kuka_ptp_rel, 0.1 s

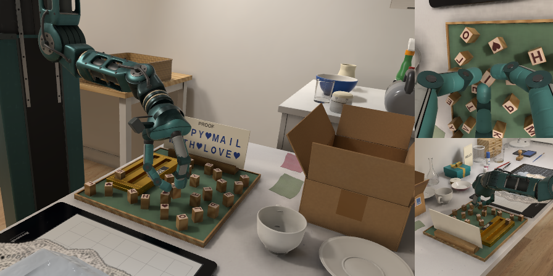R joints -12 -8 93 -55 -32 -118, 486 2 68, 45 -13 -88, -84 25 -47, 14, tips 0 -12 149, 16 9 152, -14 8 152. Torso joints 753. Base. Camera 923 -443 399, -60 72 -35, 75 65 8

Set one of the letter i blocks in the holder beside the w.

PTP_REL {A1 -3.68, A2 -1.37, A3 2.52, A4 -3.65, A5 -8.41, A6 6.67}
GRIP(0.0)
